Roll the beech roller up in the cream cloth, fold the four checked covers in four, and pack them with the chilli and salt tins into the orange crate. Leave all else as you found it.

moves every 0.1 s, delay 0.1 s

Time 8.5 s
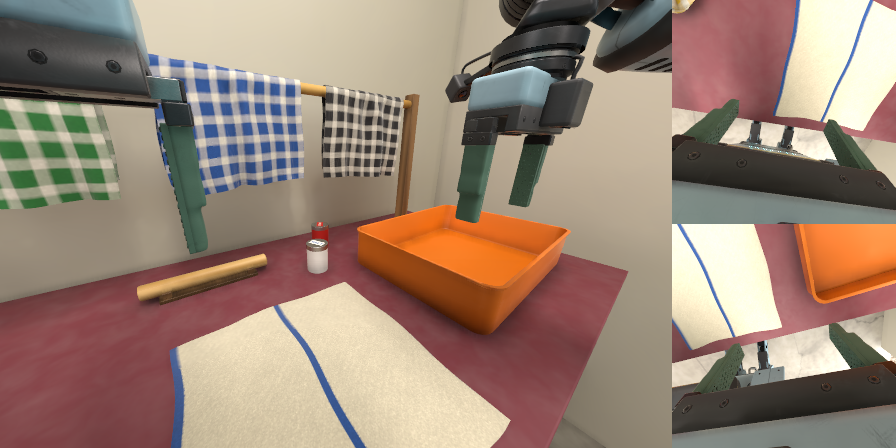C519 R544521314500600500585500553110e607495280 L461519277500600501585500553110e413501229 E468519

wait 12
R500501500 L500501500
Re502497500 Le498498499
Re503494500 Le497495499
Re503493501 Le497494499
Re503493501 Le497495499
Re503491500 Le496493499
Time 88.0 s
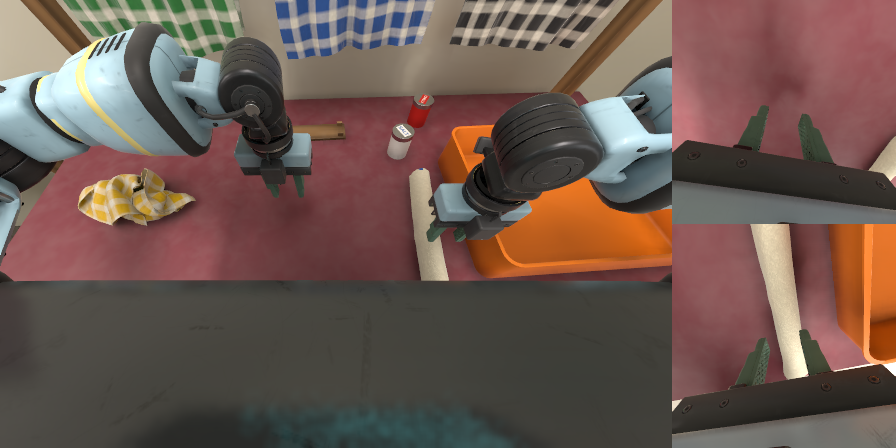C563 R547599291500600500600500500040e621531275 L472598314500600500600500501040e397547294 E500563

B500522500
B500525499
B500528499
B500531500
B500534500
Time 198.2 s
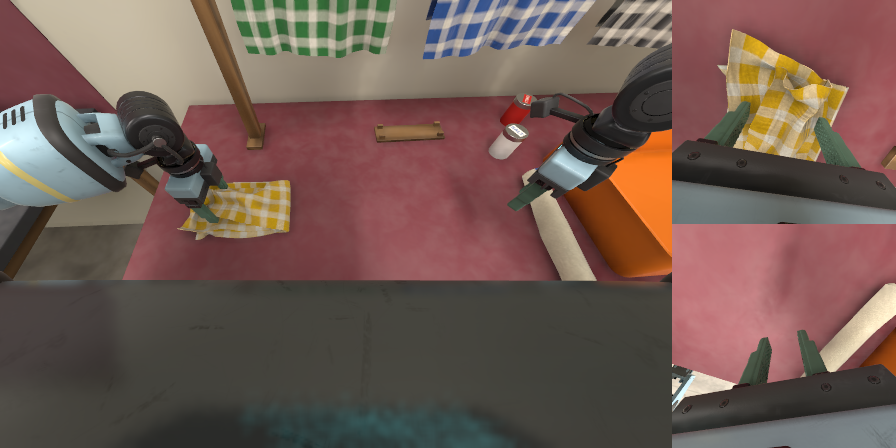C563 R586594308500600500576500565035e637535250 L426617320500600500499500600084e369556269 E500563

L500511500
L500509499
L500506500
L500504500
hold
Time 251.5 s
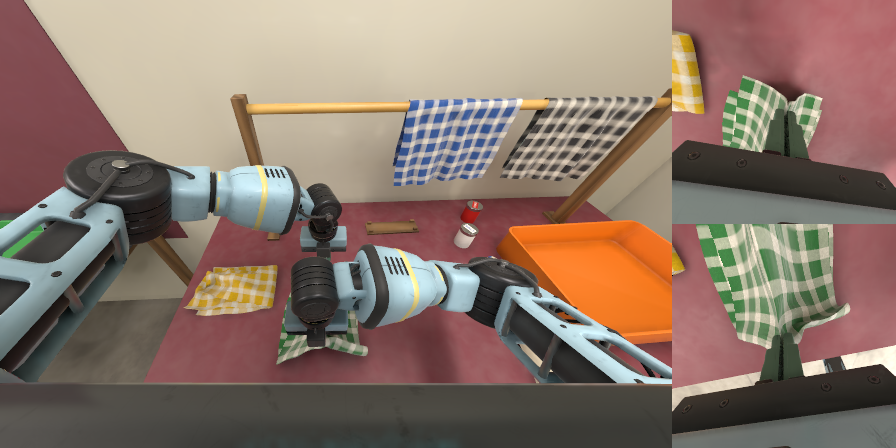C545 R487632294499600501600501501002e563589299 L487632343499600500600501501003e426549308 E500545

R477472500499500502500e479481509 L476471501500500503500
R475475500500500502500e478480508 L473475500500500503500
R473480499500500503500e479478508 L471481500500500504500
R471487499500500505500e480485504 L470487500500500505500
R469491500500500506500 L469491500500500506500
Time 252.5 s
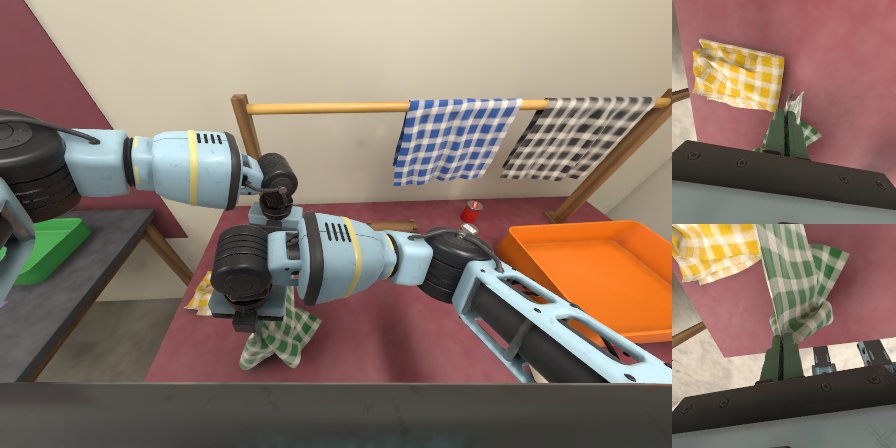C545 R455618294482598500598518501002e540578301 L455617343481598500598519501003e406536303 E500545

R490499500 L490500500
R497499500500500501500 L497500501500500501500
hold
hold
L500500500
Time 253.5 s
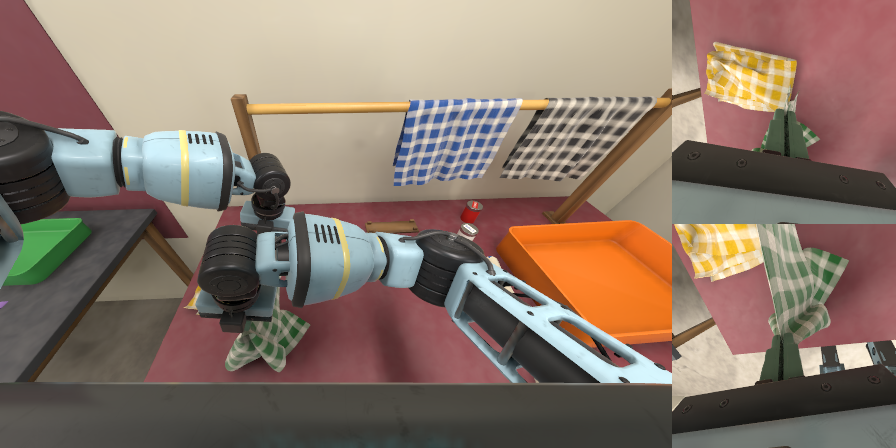C545 R452617294480598500598520501002e538578301 L452617343479598500598521501003e405536302 E500545

hold
hold
hold
hold
hold
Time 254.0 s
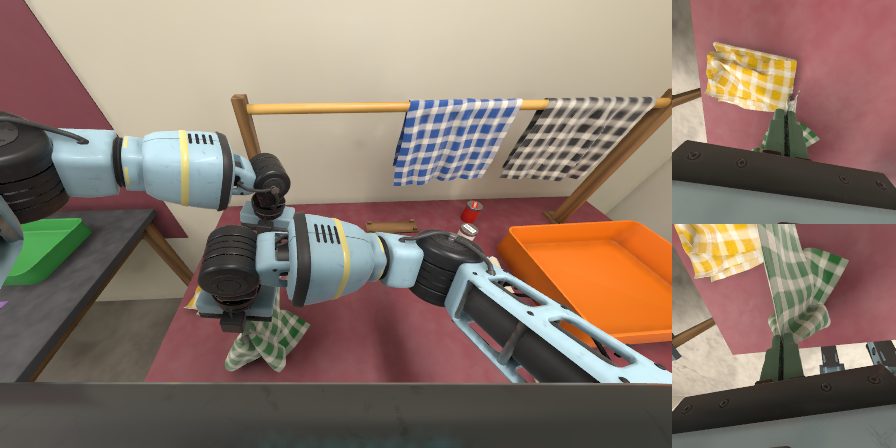C545 R452618294480598500598520501002e538579301 L452617343480598500598520501003e405536302 E500545

hold
hold
hold
hold
hold
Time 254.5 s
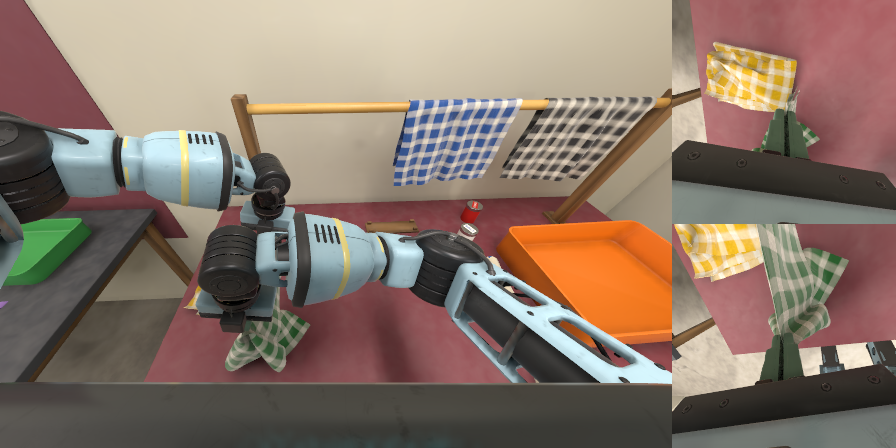C545 R452618294480598500598520501002e538579301 L452617343480598500598520501003e405536302 E500545

hold
hold
hold
hold
hold
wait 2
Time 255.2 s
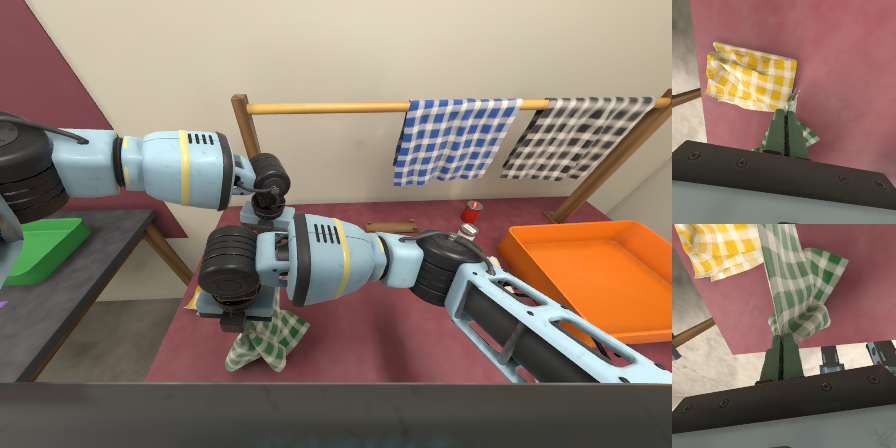C545 R452618294480598500598520501002e538579301 L452617343480598500598520501003e405536302 E500545

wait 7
R509498505500500499500 L509498504500500499500
R520495510500500498500 L520495509500500498500
R530494514500500496500 L530494513500500496500
R536495516500500495500 L536495515500500495500e526502508
R537496515500500494500e527492507 L537497514500500494500
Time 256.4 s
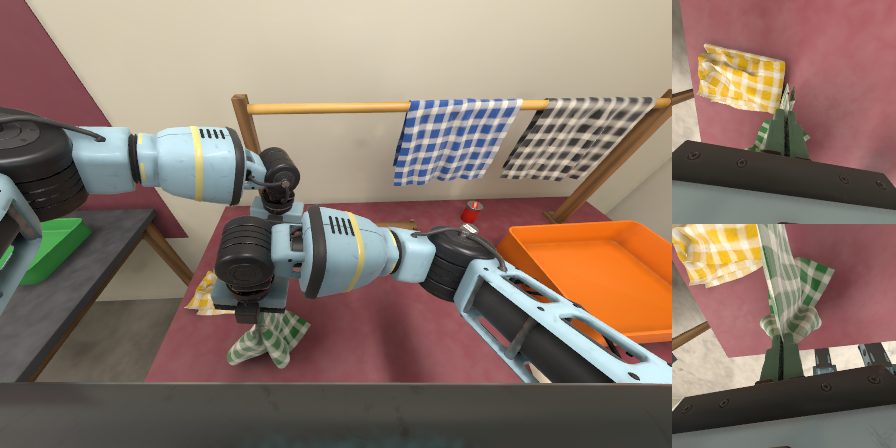C545 R462616298484599500599516501002e547577303 L461615347484599500599516501003e413537305 E500545

R536497512500500494500e526492506 L537497511501500494500
R535499508500500494500e525494504 L535498507501500495500
R534502504500500494500 L535501504500500495500
R536505502500500495500 L536506502500500495500
R536510501500500496500 L536511501500500495500
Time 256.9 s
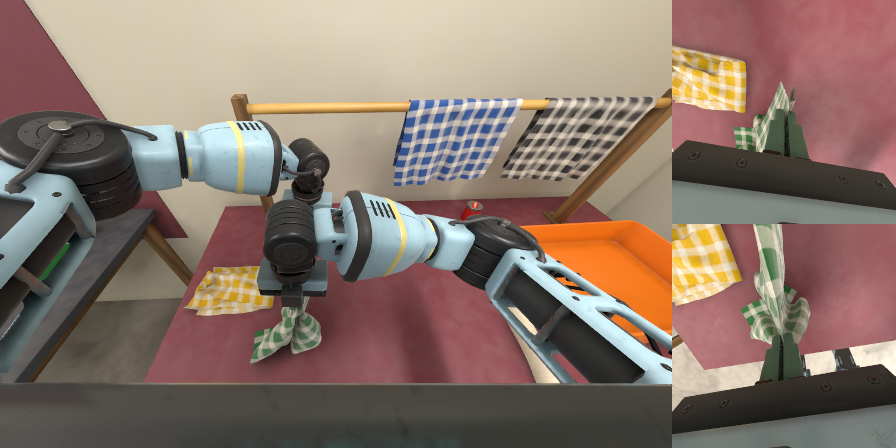C545 R479615303493600500600507501002e558574305 L479614352493600500600507501003e424539307 E500545

R532516501499500496500 L532516500500500496500
R525519500500500496500 L525518500501500496500
R514520500500500497500 L513520500
R504520500 L504520500
R500522500 L500522500500500499500
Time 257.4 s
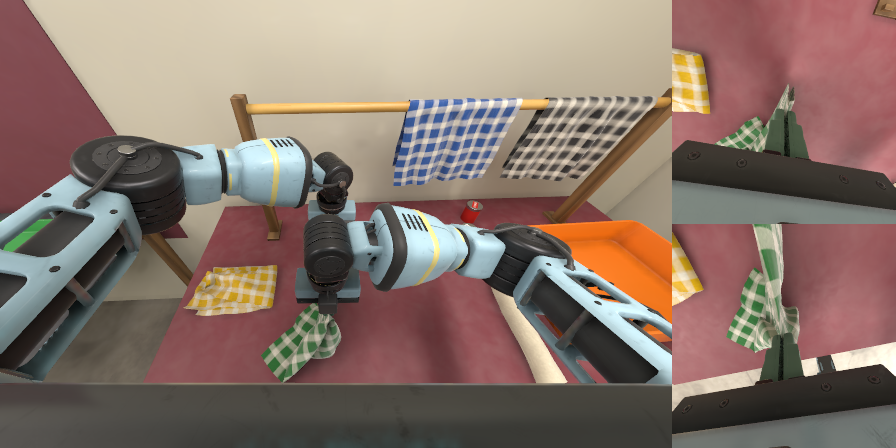C545 R494624303500600500600500501002e570579302 L494624352499600501600501501003e434548309 E500545

R499524500 L500524499
R499525500 L500525499
R500525500 L500525500
R500524500 L500525500
R500523500 L500524500
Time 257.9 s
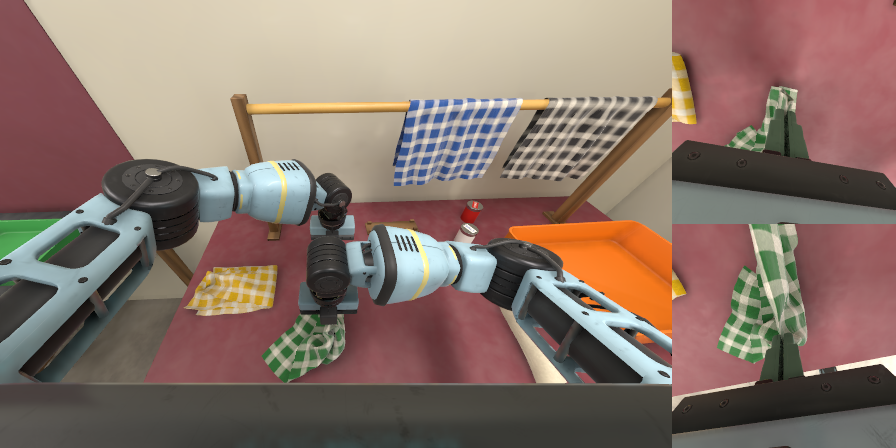C545 R494636303500600500600500501002e570584300 L494635352500600501600500501003e436555308 E500545

R499522500e499507497 L500522500
R500521499 L500520500
R500519500 L500520499
R500518500 L501518500
R500514500 L500515500
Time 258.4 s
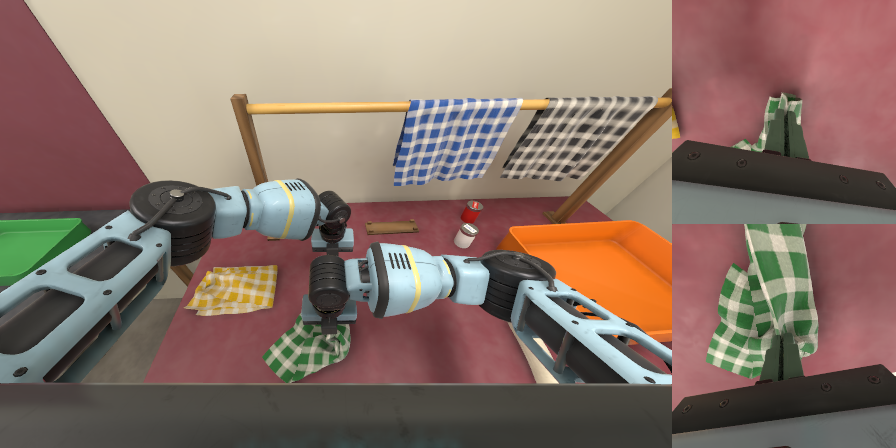C545 R494648303500600500600500501002e570589298 L493647352500600501600500501003e439562308 E500545

R500510500 L500510500
L500505500
hold
R500500500
hold
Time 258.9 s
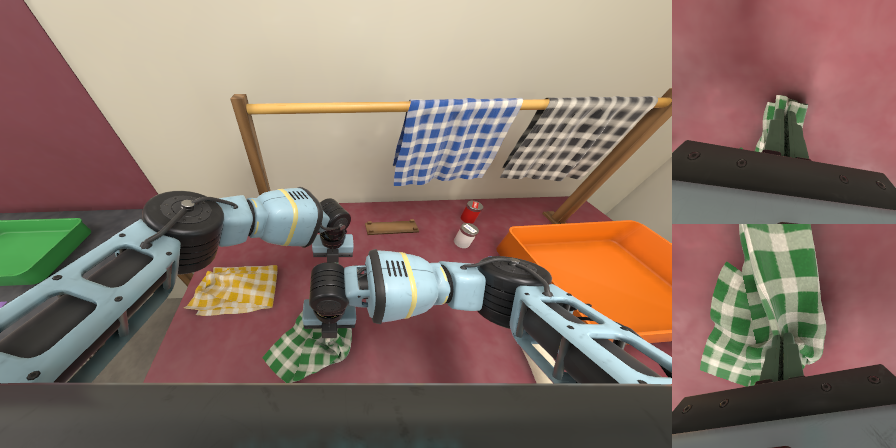C545 R494652303500600500600500501002e570591297 L494652352500600501600500501003e440566307 E500545

R500500500500500500528
hold
R500499500
hold
hold
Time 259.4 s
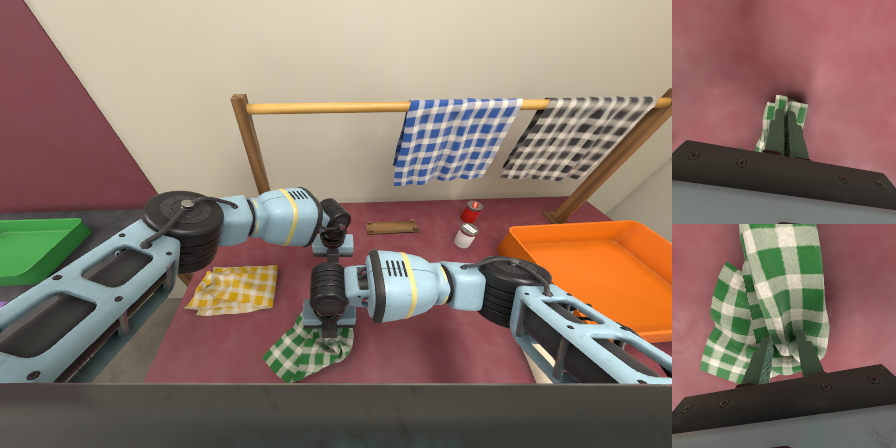C545 R494652303500600500600500501030e570591297 L494652352500600501600500501003e440565307 E500545

R500499500
R500497500
R500493500
R500489500500500500504
R501484500500499500500
R503479500500497500509
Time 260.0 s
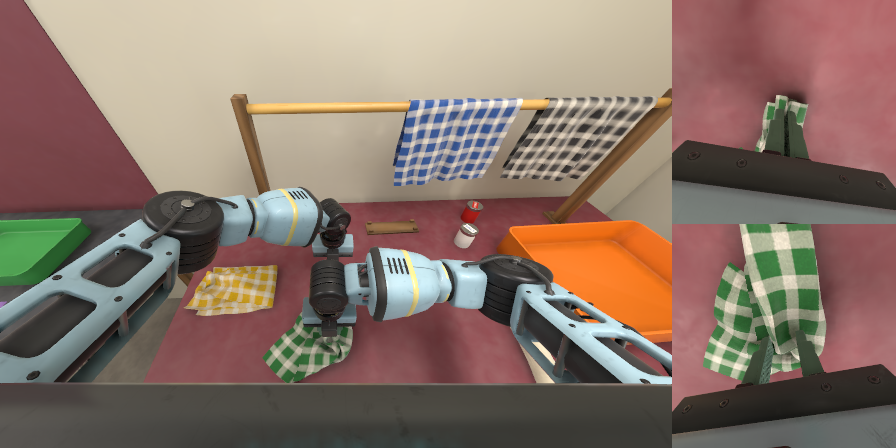C545 R494648303500600500600500501034e571589298 L494652352500600501600500501003e440565307 E500545

R506473500500495500500
R509471499500494500503e509482507
R513474499500493500500
R516480497500491499500
R520485496500490499500
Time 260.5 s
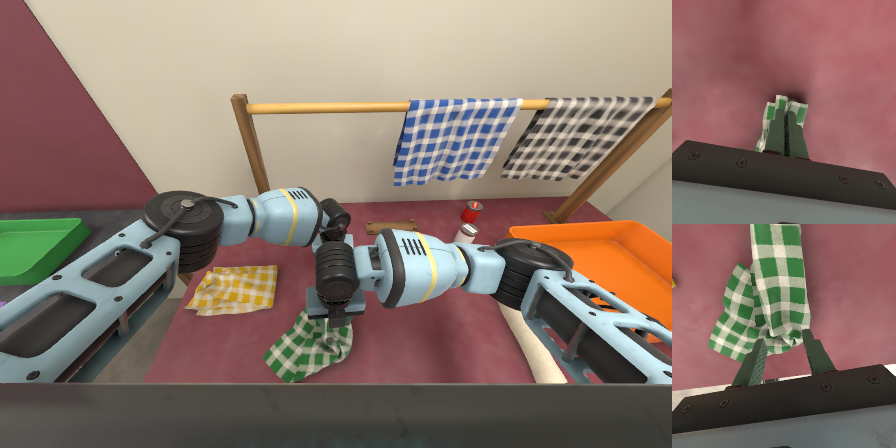C545 R499635302500600500599500512046e576581300 L494652352500600501600500501003e440565307 E500545

R523486496500489500500
R529488494499489500500
R533490493499489500504
R537492492500489500500
R538494492500489500500
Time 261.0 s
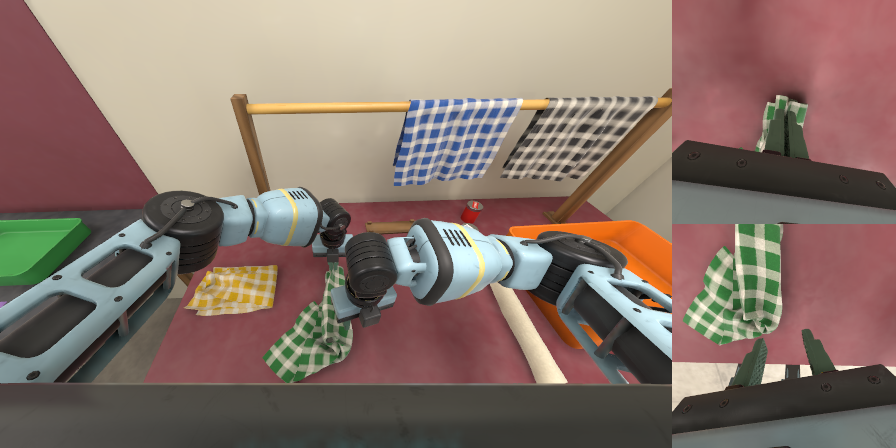C545 R512628300500600500595500530047e588578298 L494652352500600501600500501003e440565307 E500545

R533497493500491500500
R524499494500494500500
R512500497
hold
R500500500
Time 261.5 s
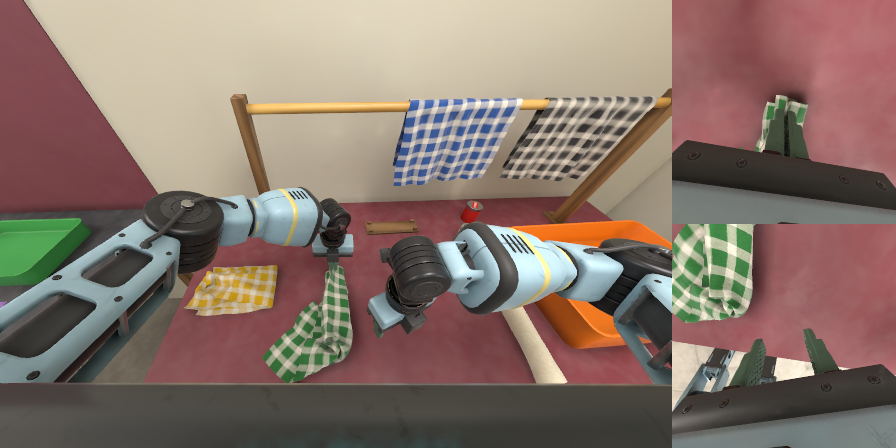C545 R526626297499600501590500543050e603575292 L493652352500600501600500501003e440565307 E500545

hold
hold
L500500500500500500528
L500499500
hold
hold
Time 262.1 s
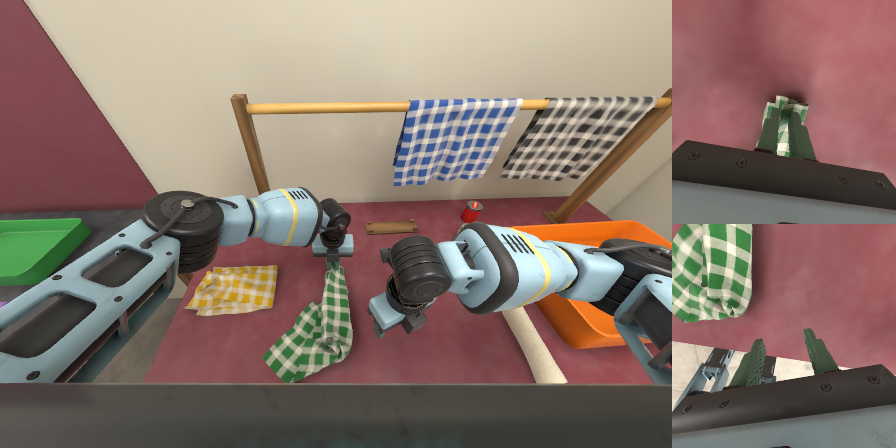C545 R526626296500600500590500543050e603575292 L494652352500600501600500501021e440565307 E500545

hold
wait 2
L500498500
L500495500
L500492500
L499489499499499500503
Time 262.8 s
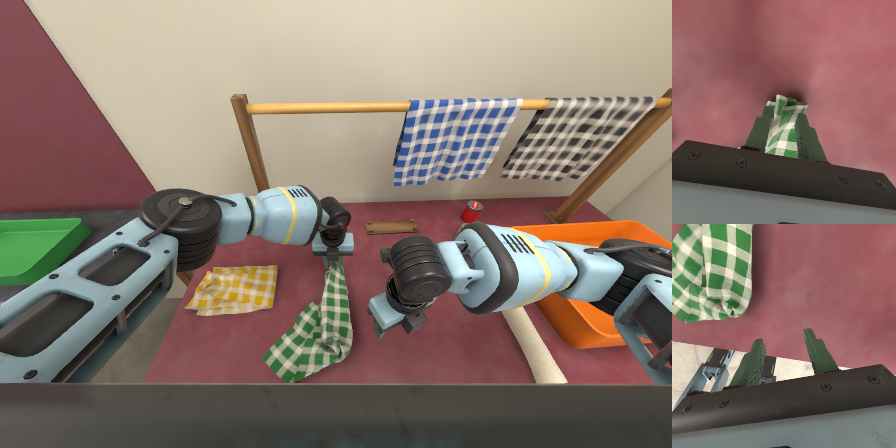C545 R526626296500600500590500543050e603575292 L494650352500600501600500501031e440565307 E500545

L497485497499495500500e494485502
L495481494500490500506
L493476491500485500500
L491477489500482500500
L489485489500482500500
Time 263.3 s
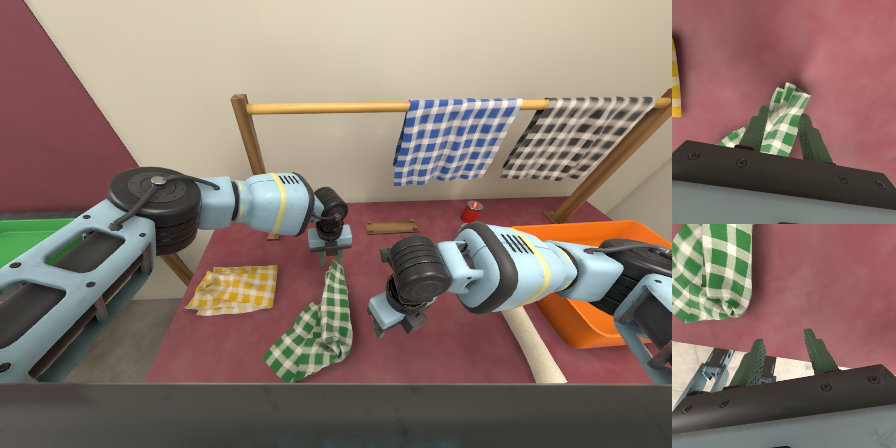C545 R526627297500600500590500543050e603575292 L491640349500600500598500518039e435556308 E500545

L488494487499482500500
L487498486499482500500
L487498486500482500500
L486499486500481500500
L484499485500481501503
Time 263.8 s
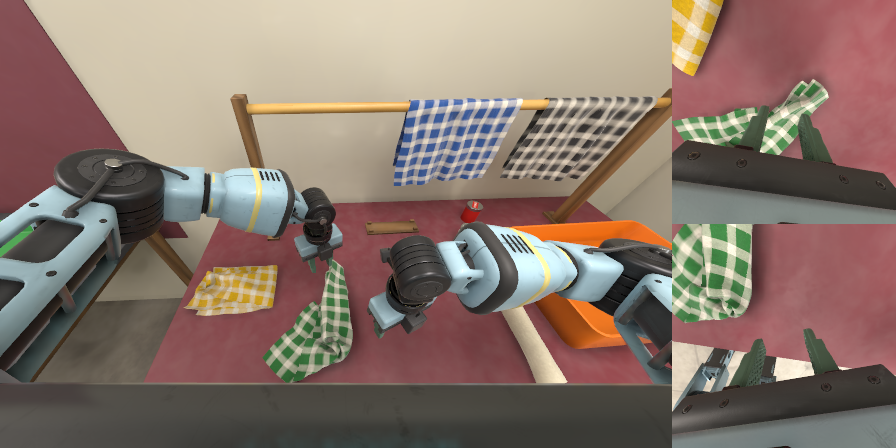C545 R526627297500600500590500543050e603575292 L485637342500600501586499550039e425550308 E500545

L484499484499482501500
L484499484499482500500
L483499485500481500500
L483499484500481500500e483490496
L483500483500482500500e484490495
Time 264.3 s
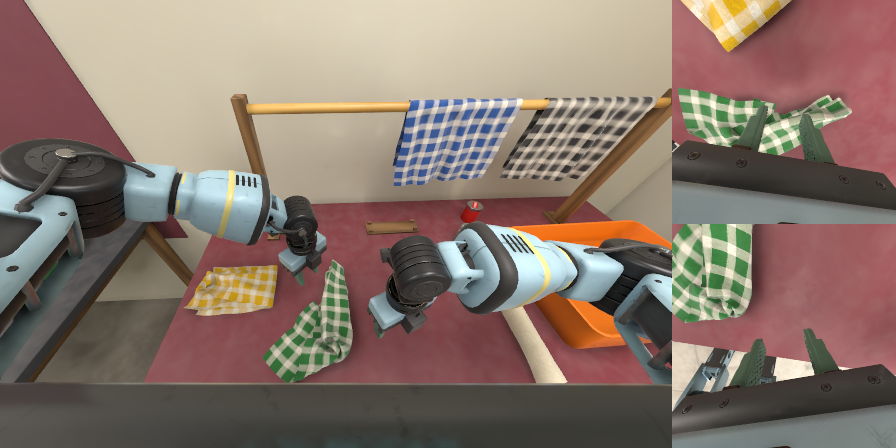C545 R526627297500600500590500543050e603575292 L476637333500600500564500577042e415546306 E500545

L484499483500482500500
L484499483500482500500
L485500483499482500500
L486500483499482500500
L487500483500481501500
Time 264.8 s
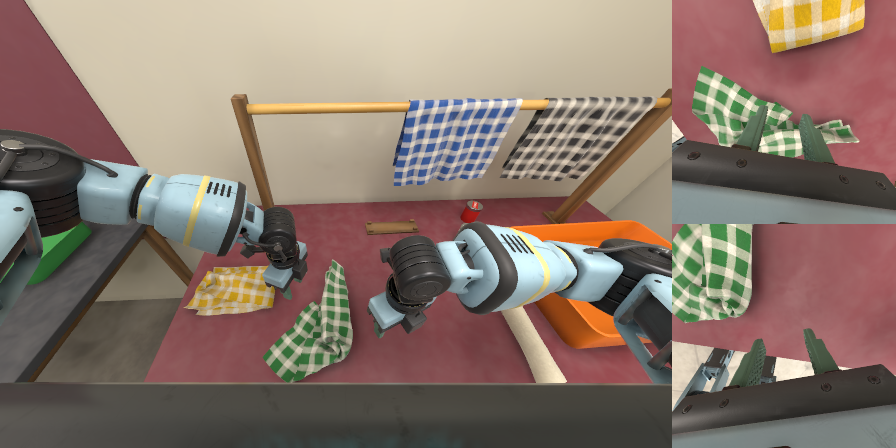C545 R526627297500600500590500543050e603575292 L467637323500600500531500595042e405542303 E500545

L488499483500481501500
L489499484500482500500
L491500484499482500500e485504494
L493501483499482500500e485509494
L493503483499482500500
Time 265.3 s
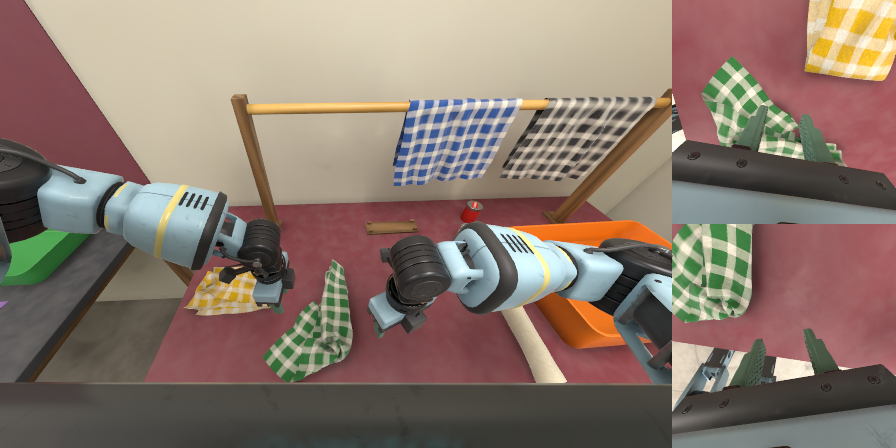C545 R526627297500600500590500543050e603575292 L462637315500600500500500600042e399542300 E500545

L494505484499481499500
L494508484498481499500
L495510484498482500500
L495512484499482500500
L495514484499482500500
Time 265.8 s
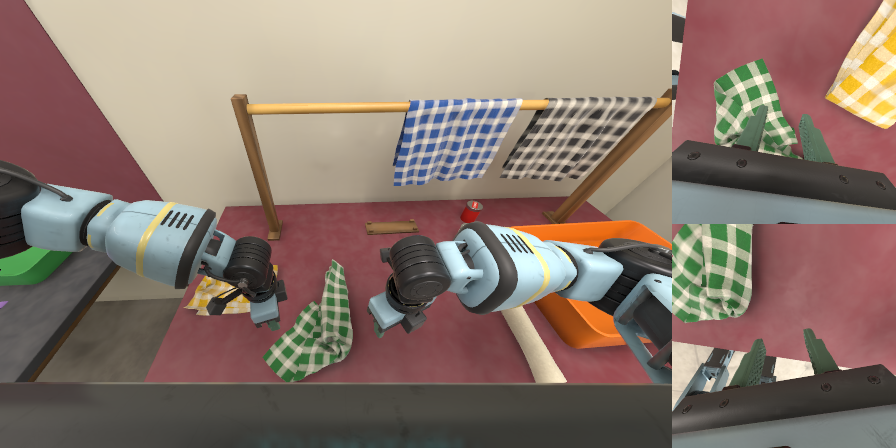C545 R526627297500600500590500543050e603575292 L458641306501600498466502594042e393546298 E500545

L496516484498482499500e494512497
L496518483498482499500e494515497
L497519484499481499500e490523494
L498519484499481499500e489528491
L498519484499482500500e492525492
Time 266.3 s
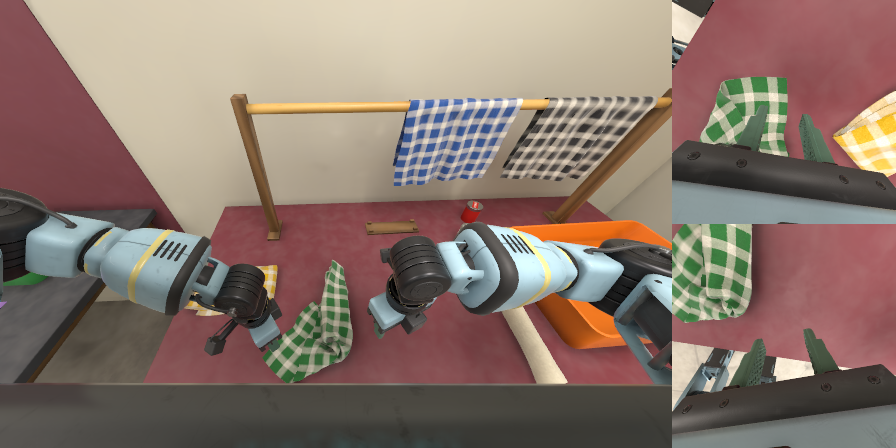C545 R526626296500600500590500543050e603575292 L456650297504600497436505577042e389554295 E500545

L498518485499484500500e496520494
L499515488499487500500
L500510493499491499500
hold
hold
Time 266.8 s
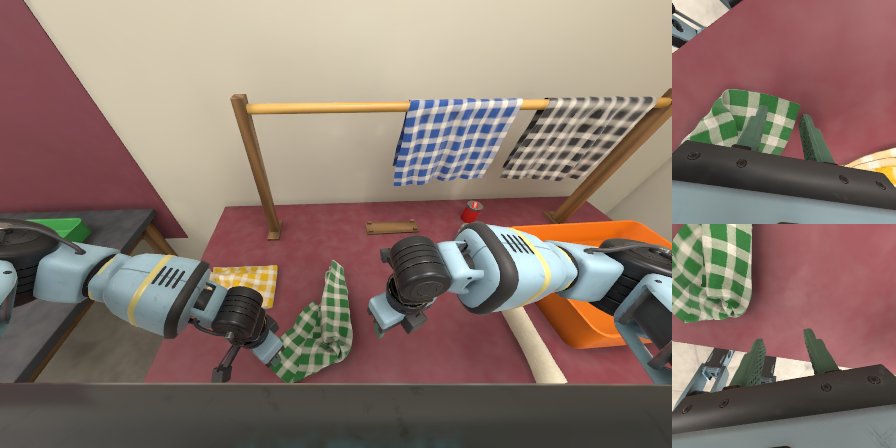C545 R526626296500600500590500543050e603575292 L456658291506600496420507559042e386565292 E500545

hold
hold
L500501501500500500497
L499503501500500500496
L499504502
L498505502
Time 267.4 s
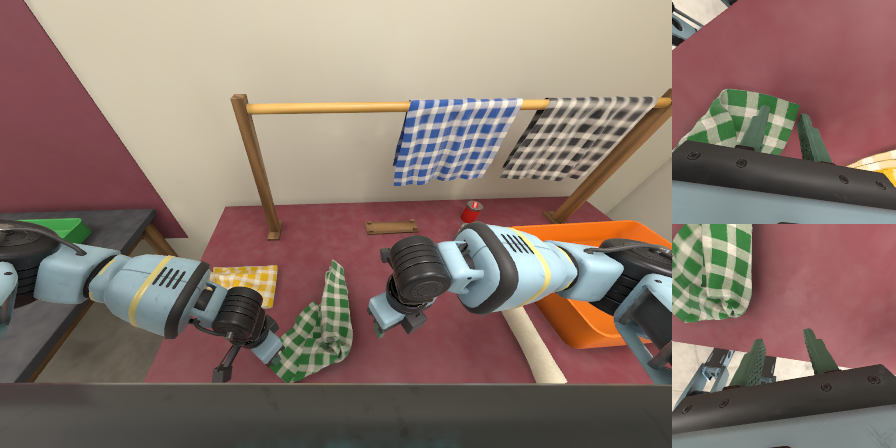C545 R526626297500600500590500543050e603575292 L455659292506600496420507559038e386565292 E500545

L498506502
L498506502
L498504502
L499503502500500500497
L500503501
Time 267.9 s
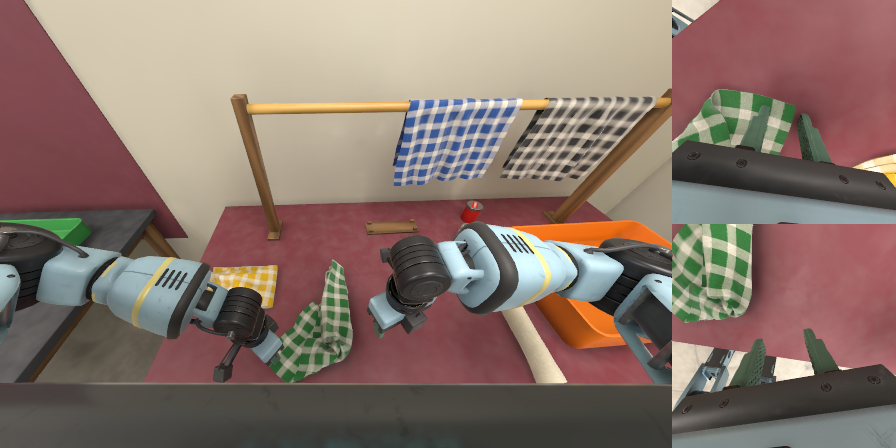C545 R526626297500600501590500543050e603575292 L454661293506600496420507559035e386566292 E500545

L503503499500500500493
L504502498
L506502496499500499492
L506502495
L506501496499501499491
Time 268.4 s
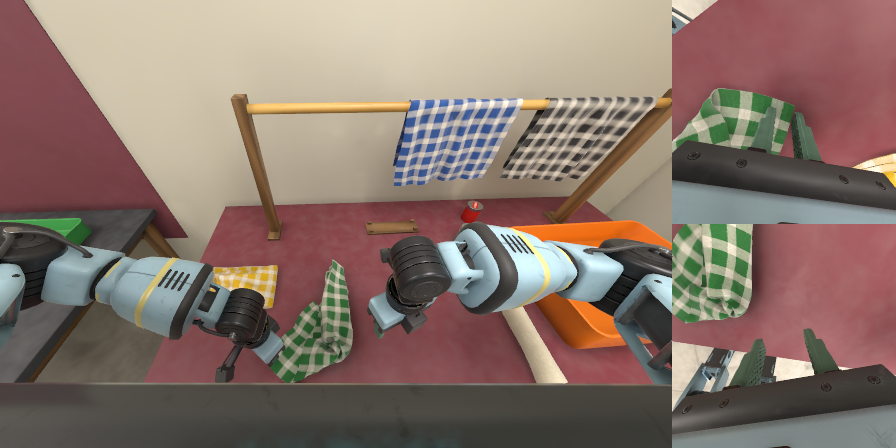C545 R526627296500600500590500543050e603575292 L455661293505600496419506559022e387567292 E500545

hold
L503501498500500499493
L502501498500500499493
L502501497
hold
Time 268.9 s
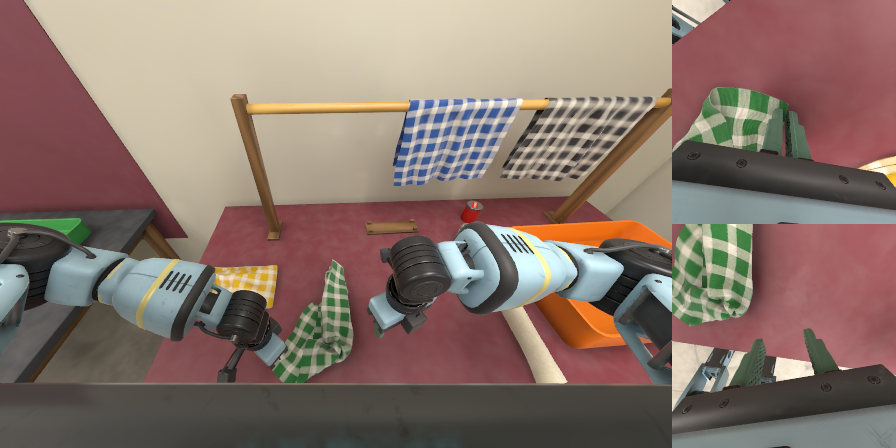C545 R526626297500600500590500543050e603575292 L457661291506600496420507559006e388567293 E500545

L501501498
L501501499500500500490
hold
hold
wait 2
L499498500500501501500
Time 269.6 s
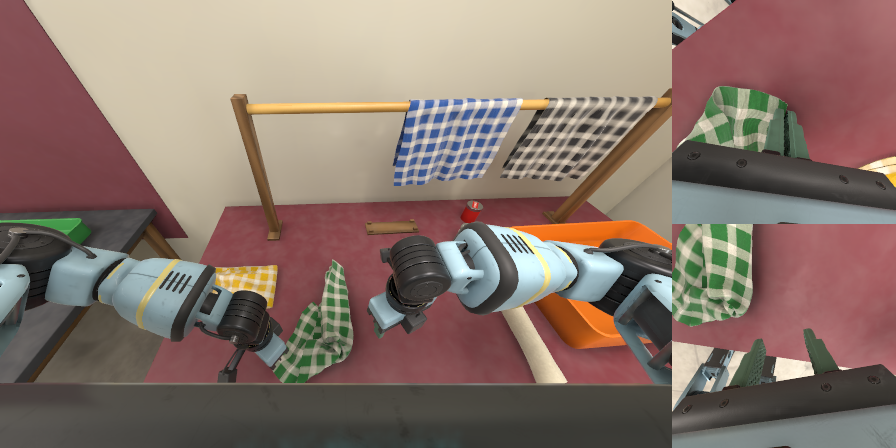C545 R526627297500600500590500543050e603575292 L457660291506600496420507559003e388567293 E500545

L499493500501502502500
L500487502502504503500e505488505
L500481505502505503500e506484507
L501476506502505503500e504482506
L501475506503506503500e503483505
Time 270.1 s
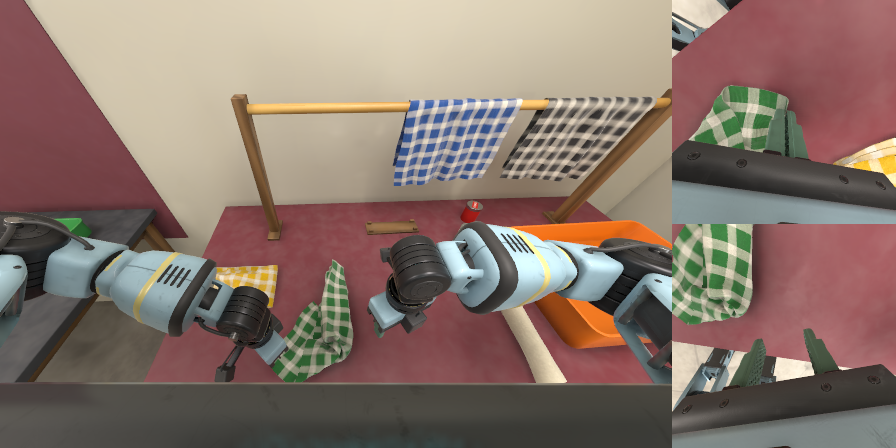C545 R526627296500600500590500543050e603575292 L457654292502600498423503564002e389561295 E500545

L503470509504509502500e504478504
L505468511504512502500
L506464514505513502500
L507462515505514501500
L509459516504514501500
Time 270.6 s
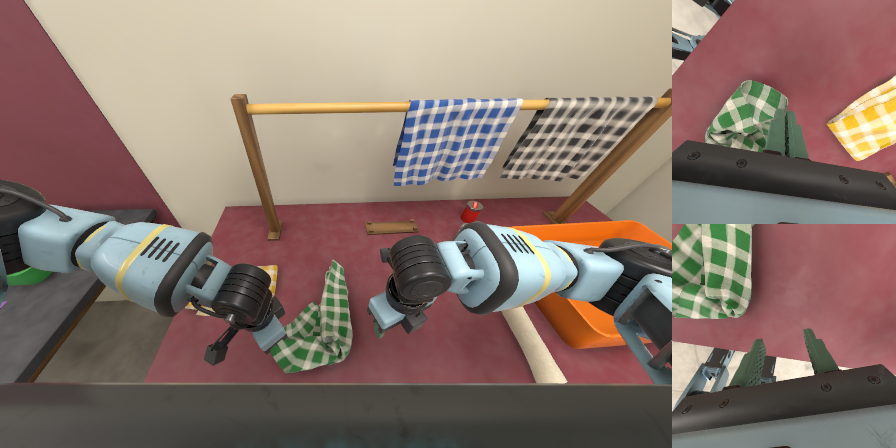C545 R526626297500600501590500543050e603575292 L460638297499600506435495576002e391551297 E500545

L509458517504513501500e506468500
L510457518505513501500
L510457518505513502500
L509458518505513502500
L508459518506512502500
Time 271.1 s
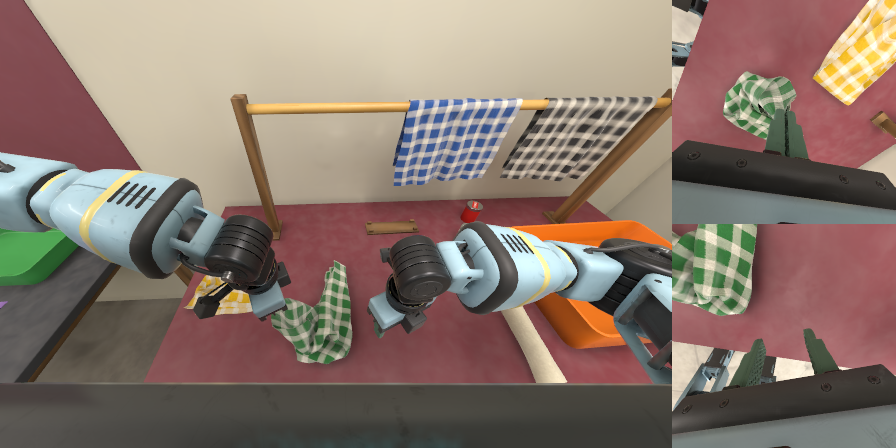C545 R526627297500600500590500543050e603575292 L465615306499599514456487589002e393535296 E500545

L507459517507510502500e504474494
L507460516507508502500e505474494
L506460517508508503500e505476494
L506460517508508503500e505479494
L506459517508507503500e505479493
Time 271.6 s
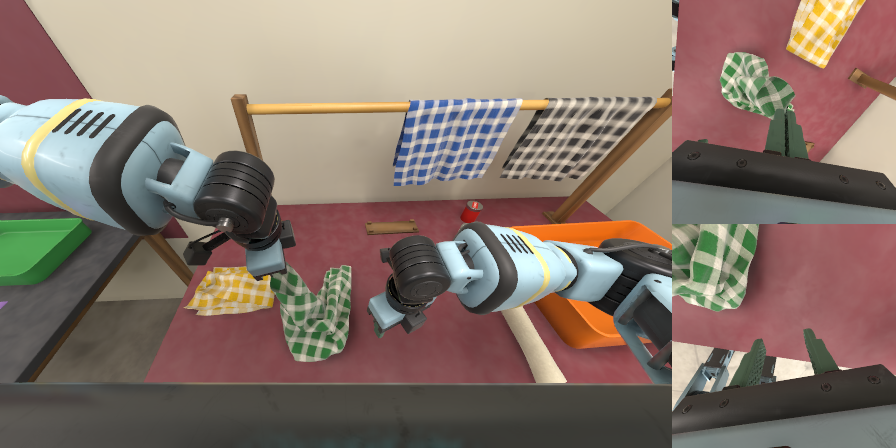C545 R526627296500600500590500543050e603575292 L469590316499596528476472593002e395519292 E500545

L506459517508507503500e504481493
L506460516508508503500e504481492
L506460517508508503500
L506458517509507503500
L505461516508507503500
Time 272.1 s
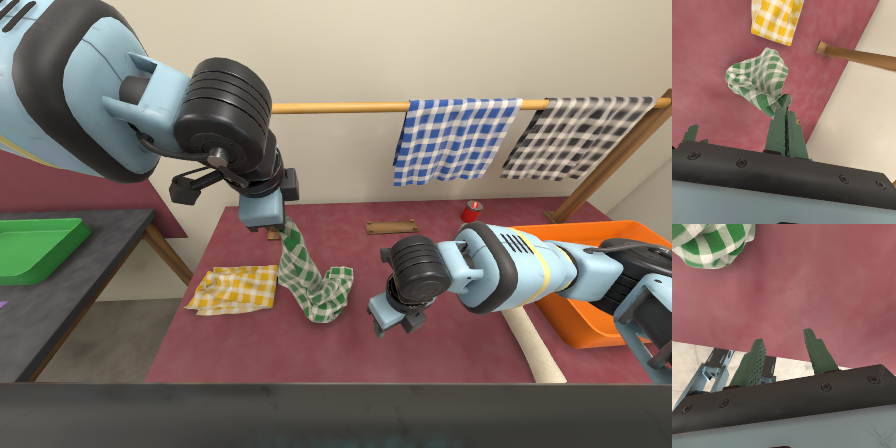C545 R526627297500600501590500543050e603575292 L472570324498591541490459591002e397511289 E500545

L504468513507506502500
L503478509505504501500
L501489504
L500497501
hold
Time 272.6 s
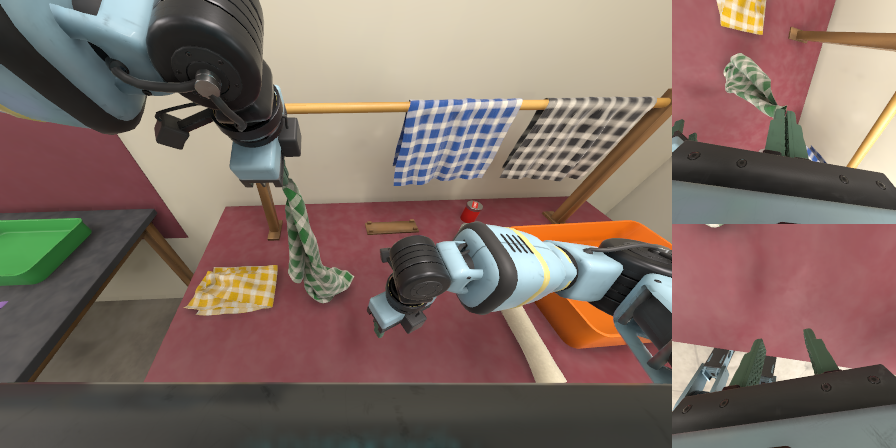C545 R526627297500600500590500543050e603575292 L474555330500586550499450586002e399507287 E500545

hold
L500500500500501500500
hold
hold
hold
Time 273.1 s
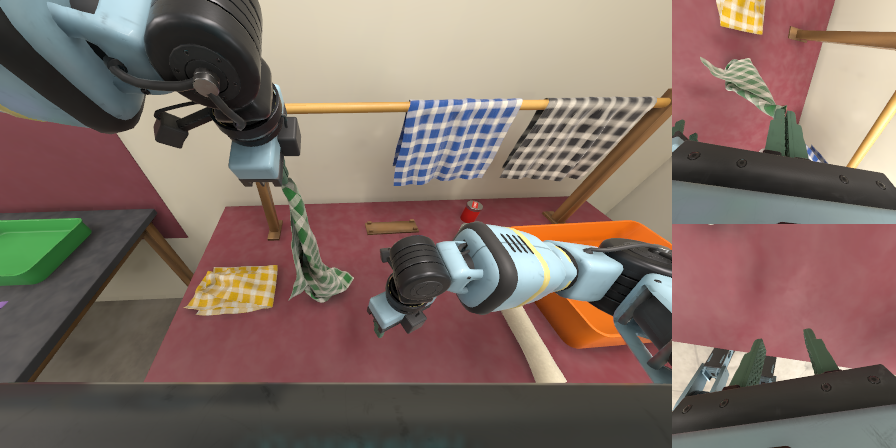C545 R526627297500600500590500543050e603575292 L474555330500586550499450586002e399507287 E500545

hold
hold
hold
hold
hold
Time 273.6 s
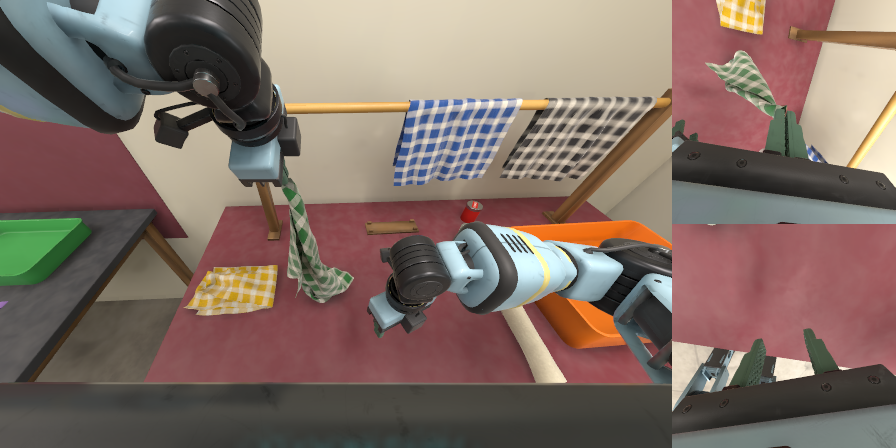C545 R526627297500600501590500543050e603575292 L474555330500586550499450586002e399507287 E500545

hold
hold
hold
hold
hold
